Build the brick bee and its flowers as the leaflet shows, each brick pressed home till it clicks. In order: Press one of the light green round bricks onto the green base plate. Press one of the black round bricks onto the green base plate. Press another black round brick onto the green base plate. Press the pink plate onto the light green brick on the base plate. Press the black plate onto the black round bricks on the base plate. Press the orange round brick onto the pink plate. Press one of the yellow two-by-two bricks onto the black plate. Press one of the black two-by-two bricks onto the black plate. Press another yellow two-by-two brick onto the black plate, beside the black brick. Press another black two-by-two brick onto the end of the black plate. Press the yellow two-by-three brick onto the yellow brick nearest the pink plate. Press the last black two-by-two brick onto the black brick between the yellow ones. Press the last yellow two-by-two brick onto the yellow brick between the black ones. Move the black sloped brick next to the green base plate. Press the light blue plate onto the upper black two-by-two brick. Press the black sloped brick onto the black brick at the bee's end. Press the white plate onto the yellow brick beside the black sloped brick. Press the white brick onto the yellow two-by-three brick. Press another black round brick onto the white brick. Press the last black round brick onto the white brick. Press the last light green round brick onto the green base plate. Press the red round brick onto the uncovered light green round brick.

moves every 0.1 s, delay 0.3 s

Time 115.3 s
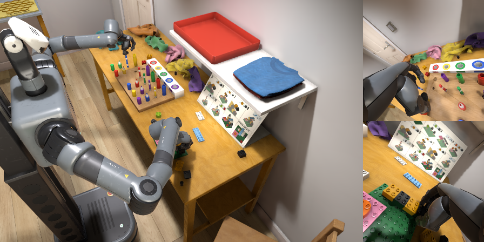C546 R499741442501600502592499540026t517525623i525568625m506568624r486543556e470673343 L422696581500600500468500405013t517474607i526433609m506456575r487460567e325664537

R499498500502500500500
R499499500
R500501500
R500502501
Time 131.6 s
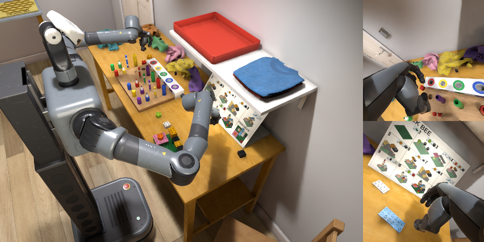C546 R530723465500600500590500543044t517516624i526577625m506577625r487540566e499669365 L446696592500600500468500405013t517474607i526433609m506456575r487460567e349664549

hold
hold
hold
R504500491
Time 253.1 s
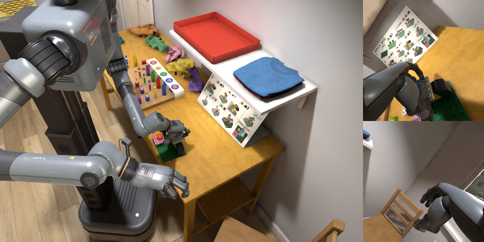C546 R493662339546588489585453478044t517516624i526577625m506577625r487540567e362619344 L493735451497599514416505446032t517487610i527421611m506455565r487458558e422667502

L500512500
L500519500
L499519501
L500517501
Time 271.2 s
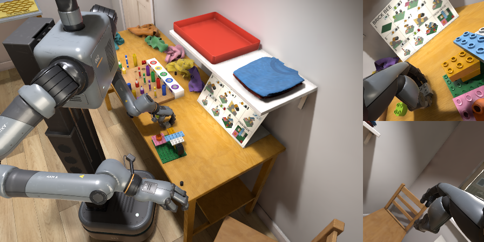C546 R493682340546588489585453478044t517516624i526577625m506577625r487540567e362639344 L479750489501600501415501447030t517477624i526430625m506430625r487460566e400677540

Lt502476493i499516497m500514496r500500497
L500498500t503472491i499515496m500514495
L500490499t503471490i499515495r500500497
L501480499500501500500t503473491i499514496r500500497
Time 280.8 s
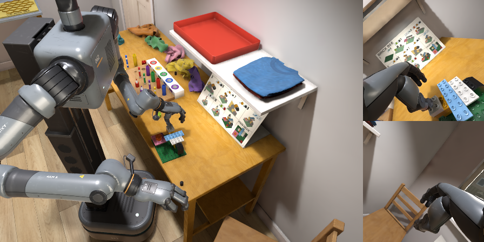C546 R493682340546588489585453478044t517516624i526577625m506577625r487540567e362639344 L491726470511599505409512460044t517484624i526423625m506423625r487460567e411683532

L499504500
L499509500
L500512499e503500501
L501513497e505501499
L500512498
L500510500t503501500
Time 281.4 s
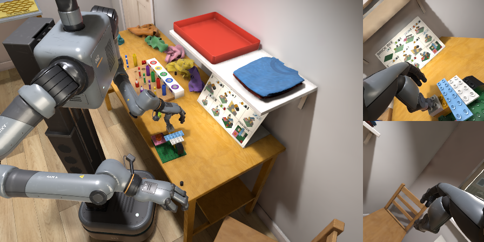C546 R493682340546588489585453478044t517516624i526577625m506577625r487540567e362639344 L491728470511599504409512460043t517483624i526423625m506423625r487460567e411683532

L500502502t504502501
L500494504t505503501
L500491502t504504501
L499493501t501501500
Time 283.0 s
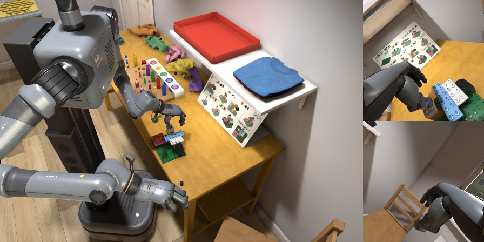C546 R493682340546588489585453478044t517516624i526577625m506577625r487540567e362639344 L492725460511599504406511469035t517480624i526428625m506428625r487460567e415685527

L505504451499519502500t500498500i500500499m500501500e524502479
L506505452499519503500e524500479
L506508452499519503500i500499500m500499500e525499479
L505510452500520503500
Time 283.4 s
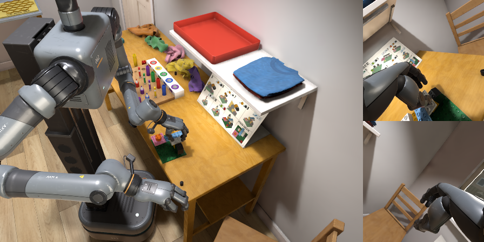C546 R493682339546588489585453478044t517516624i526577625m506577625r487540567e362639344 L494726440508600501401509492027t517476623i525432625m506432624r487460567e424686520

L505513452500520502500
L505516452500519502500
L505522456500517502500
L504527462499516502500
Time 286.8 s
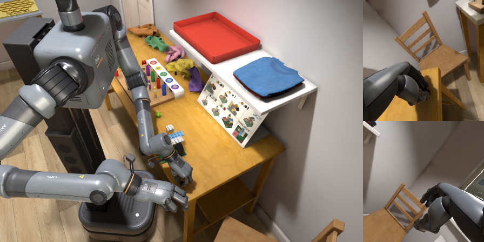C546 R493682339546588489585453478044t517516624i526577625m506577625r487540567e362639344 L499749400501600500412501548010t517467624i525441625m506440625r487460567e445682495

L492467532500505501500i500506498m500507497r500500497
L490471539500505500500t501485495i499508497m500509496r500500497e497499543
L489475543501506500500t501483494i499509497r500500497
L488480545501507501500m500510496r500500497
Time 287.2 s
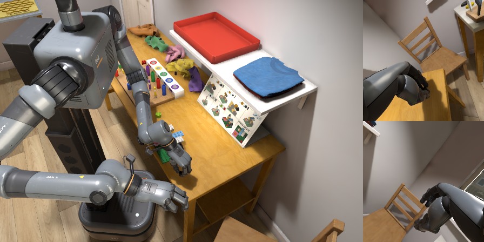C546 R493682339546588489585453478044t517516624i526577625m506577625r487540567e362639344 L496734409500600499415501553007t517464624i525440625m506441625r487460564e444684507

L488484547500507501500r500500497
L488486548500507500500
L488488549501506500500r500499498
L488490549501506501500e488476550
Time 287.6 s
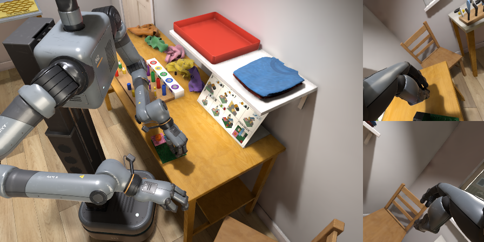C546 R493682340546588489585453478044t517516624i526577625m506577625r487540567e362639344 L491725428500600499420501561006t517464623i525441624m506441625r487460560e440681528

L488494549500506501500e488471550
L488497548500506500500m500510495r500499499
L488501545501505500500
L489504539501504501500t502485495i499507498m500509496r500499499
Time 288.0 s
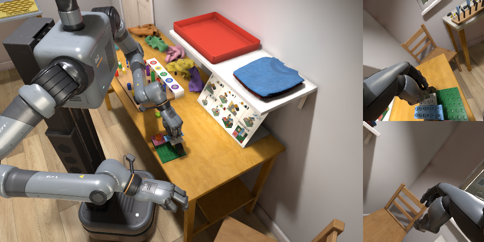C546 R493682340546588489585453478044t517516624i526577625m506577625r487540567e362639344 L487721447501600499426501567006t517464623i525441624m506441625r487459558e436675544

L493508529500503501500t502484494r500499499
L496510517500502500500i499508497
L499508508
hold
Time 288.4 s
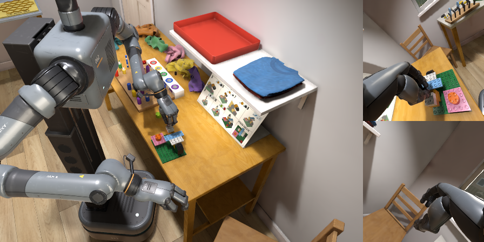C546 R493682340546588489585453478044t517516624i526577625m506577625r487540567e362639344 L482721465500600500431500572006t517464624i525441625m506441625r487458557e429661562

L500501500t501488496i500506498m500507497
hold
hold
L499502500498500500500
L498505500496500500500
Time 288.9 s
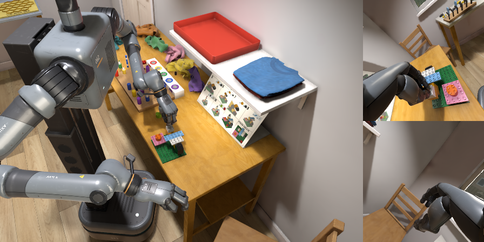C546 R493682340546588489585453478044t517516624i526577625m506577625r487540567e362639344 L481724468500600500432500573006t517464623i525441624m506441625r486457556e426657565

L498506501
L500506500
L501504500
Lt501487496
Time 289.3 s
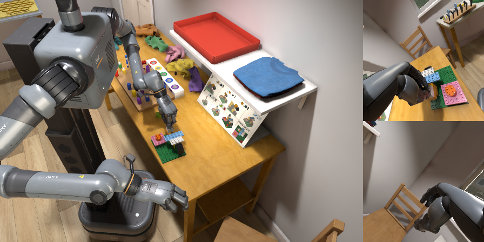C546 R493682340546588489585453478044t517516624i526577625m506577625r487540567e362639344 L480726468500600496432503573006t517464623i525441624m506441625r486457556e425657566

L500503500500500500500t501485495i499507497m500508496
Lt501483494i499508497m500509496
Lt502482494
hold
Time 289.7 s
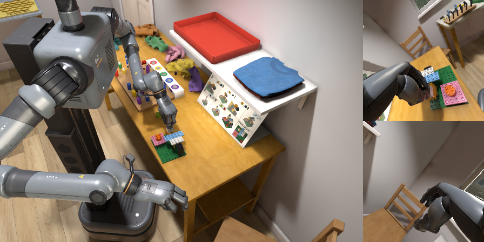C546 R493682340546588489585453478044t517516624i526577625m506577625r487540567e362639344 L481726468501600496432503573006t517464623i525441624m506442624r486457556e424657565

hold
L500500501
L499499502
hold
L500501500t501488496i500506498m500507497
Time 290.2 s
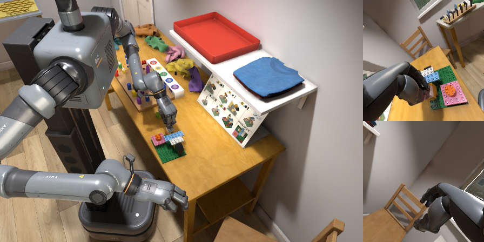C546 R493682340546588489585453478044t517516624i526577625m506577625r487540567e362639344 L481726468501600496432503573006t517464623i525441624m506442624r486457556e424658565

L499502501
Lt501487496
L499502500t501485495i499507498m500508496
L500502498t501483494i499508497m500509496
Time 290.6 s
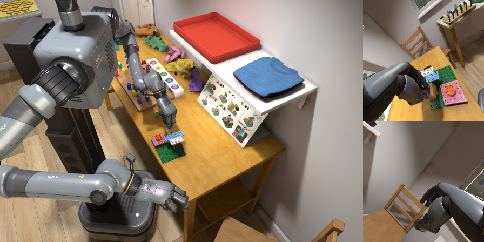C546 R493682340546588489585453478044t517516624i526577625m506577625r487540567e362639344 L480726468501600496432503573006t517464624i525441624m506441625r486457556e424657566

L501501499t501482494
L502501500
L502501501
L501502502
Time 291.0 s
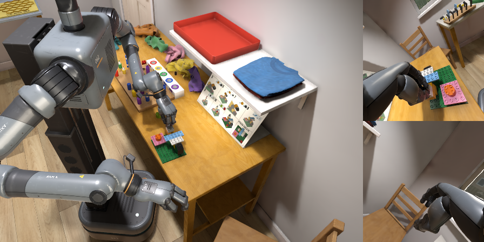C546 R493682340546588489585453478044t517516624i526577625m506577625r487540567e362639344 L480726468501600496432503573006t516464624i525441624m506442624r486457556e424658565

L500502502
L499503500t501485495i499507498
L499507499t502484494i499508497
L500510498t502483493
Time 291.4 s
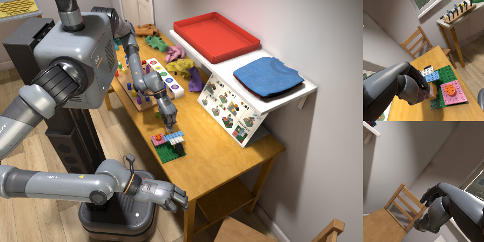C546 R493682339546588489585453478044t517516624i526577625m506577625r487540567e362639344 L481726469501600496432503573006t516464624i525441624m506441625r486457556e424657565

L500508499t502482494
hold
L500503501
L499500501
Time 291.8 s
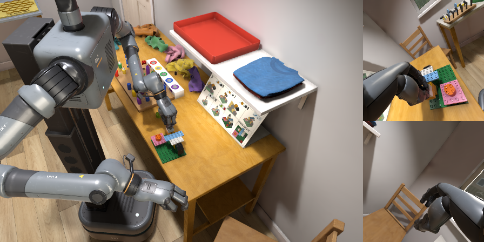C546 R493682340546588489585453478044t517516624i526577625m506577625r487540567e362639344 L481728468501600496432504573006t516465623i524442624m506442624r486457556e424658565

L499500501
hold
Lt502484494i500507498
Lt501486495i500506498m500508496
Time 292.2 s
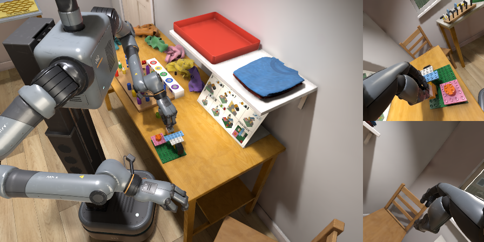C546 R493682339546588489585453478044t517516624i526577625m506577625r487540567e362639344 L481727468501600496432503573006t516464624i525441624m506441625r486457556e424658565

Lt502485495m500509496
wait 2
L500505499t502483494i499508498
L501510498m500510496
L500510499t502482493
hold
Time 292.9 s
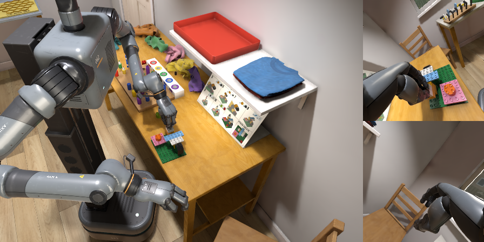C546 R493682340546588489585453478044t517516624i526577625m506577625r487540567e362639344 L480727468501600496432503573006t517464624i525441624m506441624r486457556e424658565

L500504501
L500500502
L500499502
hold
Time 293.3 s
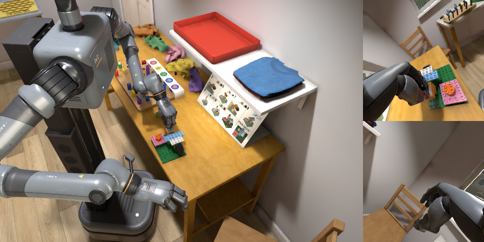C546 R493682340546588489585453478044t517516624i526577625m506577625r487540567e362639344 L481728468501600496432504573006t516464623i524443624m506442624r486457556e424659564

Lt501488496i500504498m500507497
hold
Lt501491498i500503499m500506498
Lt500497499i500501500m500502499
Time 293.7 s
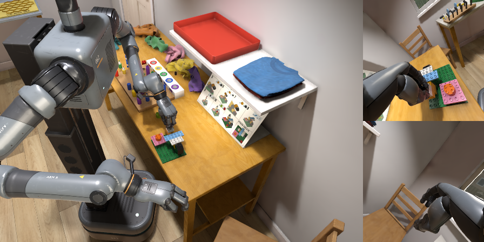C546 R493682339546588489585453478044t517516624i526577625m506577625r487540567e362639344 L481728468501600496432503573006t517464623i524442624m506441625r486457556e424658565

Lt500501500i500500501m500499500
Li500499500
Lt500501500i500498500m500498500
Lt500502500i500498500m500498500
Lt500506500i501494500m500494500r500501502
Lt500511500i501489500m500489500r500501505
Lt500515500i501485500m500485500r500502506
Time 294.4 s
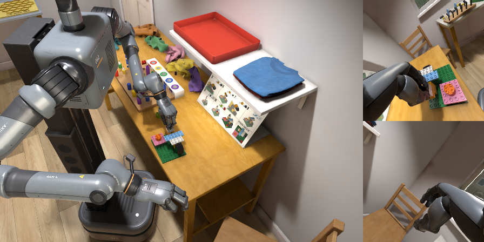C546 R493682340546588489585453478044t517516624i526577625m506577625r487540567e362639344 L481728468500600496432503573010t516466624i525440625m506439625r486457556e424658565

Lm500489500r500502506
Lr500501505
Lr500500504
hold
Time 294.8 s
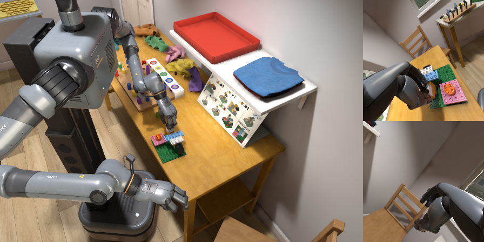C546 R493682340546588489585453478044t517516624i526577625m506577625r487540567e362639344 L481728468500600496432503573036t516479624i526427625m506426625r487459562e424658565

hold
hold
hold
hold
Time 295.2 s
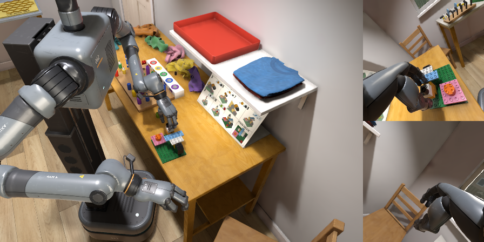C546 R493682340546588489585453478044t517516624i526577625m506577625r487540567e362639344 L481728468500600496432503573044t516483624i526423625m506423625r487459566e424658565

hold
L500499500
L500495500
L500490500
L500485500
L501482499
L505485495499500498500
L509491491497500496500
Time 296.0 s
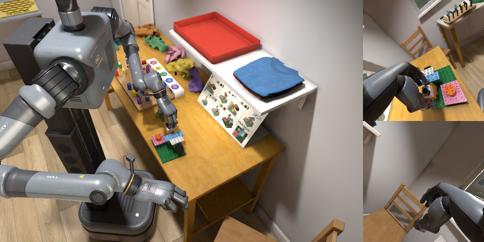C546 R493682340546588489585453478044t517516624i526577625m506577625r487540567e362639344 L480725468500600496432503573044t516483624i526423625m506423625r487459566e424657565

L511497488496500495500
L511502489497500495500
L507502493498500497500
hold
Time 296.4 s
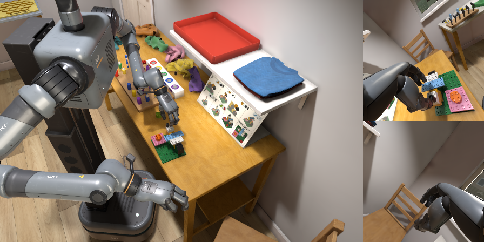C546 R493682340546588489585453478044t517516624i526577625m506577625r487540567e362639344 L483720466504600493432508573044t516483624i526423625m506423625r487459566e425657566

hold
L500501500
hold
hold
hold
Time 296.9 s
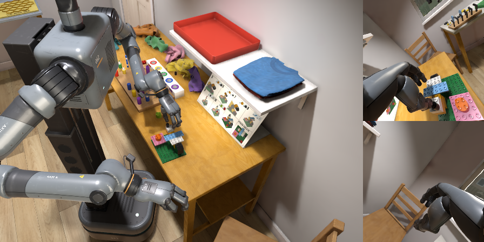C546 R493682340546588489585453478044t517516624i526577625m506577625r487540567e362639344 L486720463508599491432512573044t516483624i526423625m506423625r487459566e425660563

L500504500
L499509500e500501499
L499510499
L501509499
L501508500500500500500
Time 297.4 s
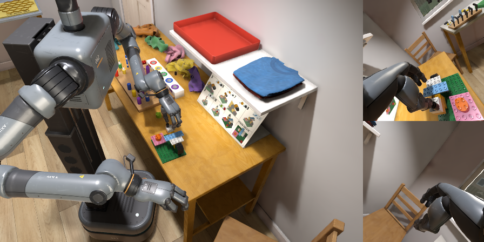C546 R493682340546588489585453478044t517516624i526577625m506577625r487540567e362639344 L486722463508599491432512573044t516483624i526423625m506423625r487459566e425661563

Lt502499500
L501502502t502498500
L500496503
L500494501
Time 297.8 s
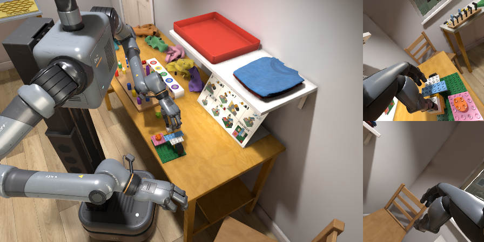C546 R492682340546588489585453478044t517516624i526577625m506577625r487540567e362639344 L486723462508599491432512573045t515485623i526423625m506423625r487459566e425661562

L500494500
L499496500t500501500
L500498500
hold
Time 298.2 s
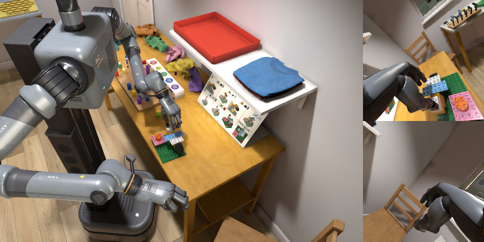C546 R493682340546588489586453478044t517516624i526577625m506577625r487540567e362639344 L486722463508599491432512573044t517483623i526423625m506423625r487459566e425660563

hold
hold
hold
L507494492499499503500
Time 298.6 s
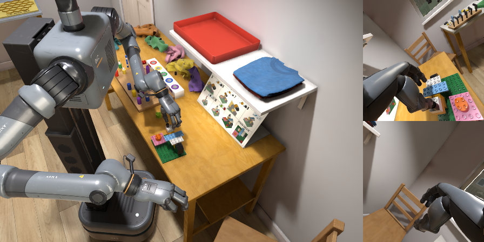C546 R493682340546588489585453478044t517516624i526577625m506577625r487540567e362639344 L486721463508599491432512573044t517484623i526423625m506423625r487459566e425660563

L515490483497498506500
L521490477496496510500
L524492475495495513500
L523492475494496514500
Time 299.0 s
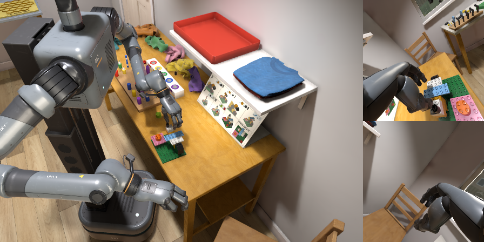C546 R493682340546588489585453478044t517516624i526577625m506577625r487540567e362639344 L489718459504599489431511571044t517484623i526423625m506423625r487459566e430661562

L521492476493496513500
L518494480495496509500
L515496484496497506500
L509498491498499503500
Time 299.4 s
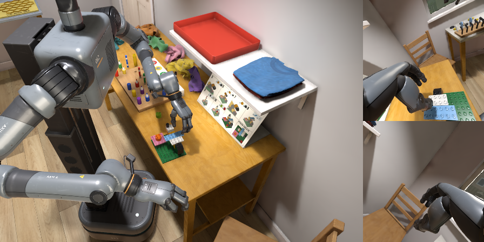C546 R493682339546588489585453478044t517516624i526577625m506577625r487540567e362639344 L498715448486597480425502566044t517484623i526423625m506423625r487459566e444664554

hold
L500500500500500500500
L499500501
B500500501
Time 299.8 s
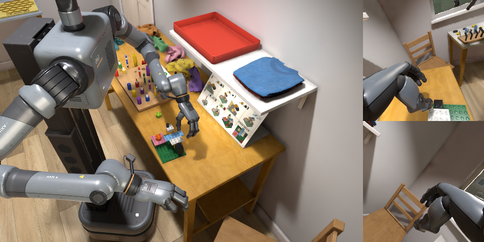C546 R493682339546588489585453478044t517516624i526577625m506577625r487540567e362639344 L502714444480595476423500564044t517484623i526423625m506423625r487459566e449666550

B500500508
B500500521
R501500501 B500500537
B500500551
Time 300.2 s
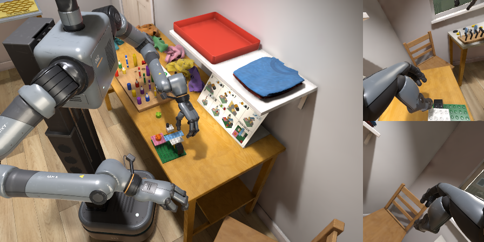C546 R494682340546588489586453478044t517516624i526577625m506577625r487540567e363639344 L502714444480595476423500564044t517484623i526423625m506423625r487459566e448665550

L500500502 B500500561
B500500568
R500500501 L500500501 B500500572
B500500574
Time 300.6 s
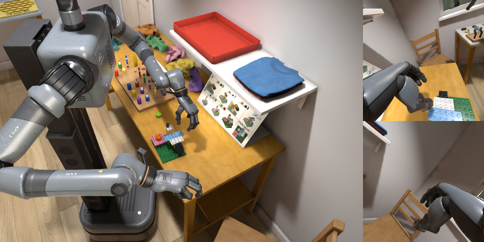C546 R508682355547588496588453490044t517516624i526577625m506577625r487540567e378639340 L502714459484595474415500552044t517484623i526423625m506423625r487459566e434665557

B500500571
B500500566
R500499500 B500500558
B500500547
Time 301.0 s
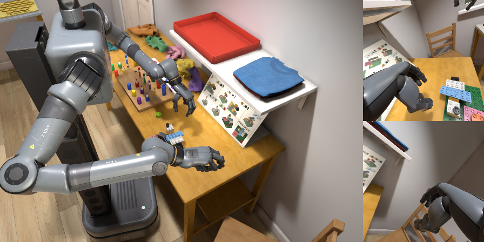C546 R525682378547588505588453507044t517516624i526577625m506577625r487540567e397639339 L499714479489595471406500535044t517484623i526423625m506423625r487459566e417665561

L500500499 B500500533
B500500518
R500500498
R499500498 L500500498
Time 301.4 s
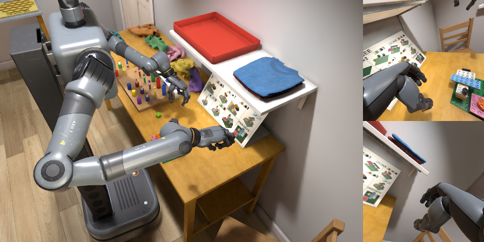C546 R535682400545588512586453522044t517516624i526577625m506577625r487540567e417639341 L493714496494595470402500519044t517484623i526423625m506423625r487459566e397665563

hold
L500500500
R500500500
hold
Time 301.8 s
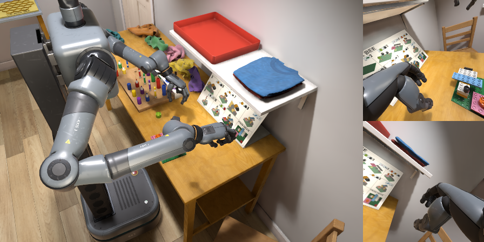C546 R536682402545588513585453523044t517516624i526577625m506577625r487540567e421639341 L492714497495595470402500517044t517484623i526423625m506423625r487459566e393666563

hold
hold
R500504500e500504500 L500504500e500504500
R500511500e500512500 L500511500e500512500
R500519500e500519500 L500519500e500519500
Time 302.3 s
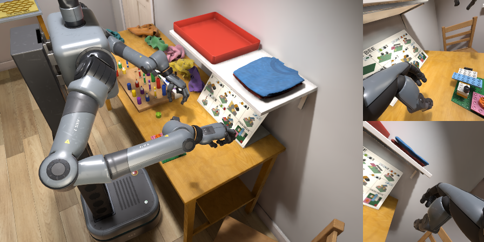C546 R536682402545588513585453523044t517516624i526577625m506577625r487540567e420639341 L492714497495595470402500518044t517484623i526423625m506423625r487459566e394666563

R500525500e500523501 L500525500e500522499
R500526500e500523501 L500526500e499522498
R500522500e500521500 L500522500e499521499
R500520500e500520500 L500520500e500520500
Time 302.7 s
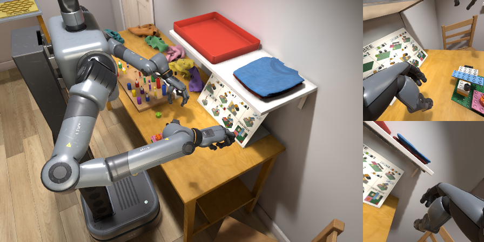C546 R536687402545588513585453523044t517516624i526577625m506577625r487540567e420644341 L492719497495595470402500518044t517484623i526423625m506423625r487459566e394670563

R500518500e500519500 L500519500e500519500
R500517500e500518500 L500517500e500519501
R500511500e500515499 L500511500e501516502
hold
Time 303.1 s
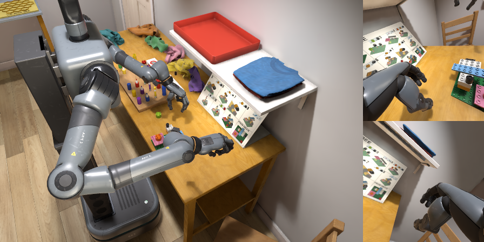C546 R536698402545588513585453523044t517516624i526577625m506577625r487540567e420655341 L492730497495595470402500518044t517484623i526423625m506423625r487459566e393681562

hold
hold
hold
hold
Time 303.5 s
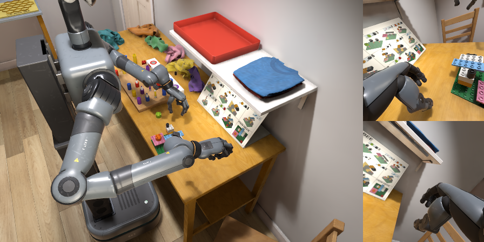C546 R536702402545588513585453523044t517516624i526577625m506577625r487540567e420659341 L493734497495595470402500517044t517484623i526423625m506423625r487459566e394685563

L503501506500495500500t500495500i499506500m500506500
L507501513500489500500t500489500i499511500m500511500
L509502518500486500500t500497500i500502500m500502500
L510504521500484500500t500491499i500504499m500504499r500500498
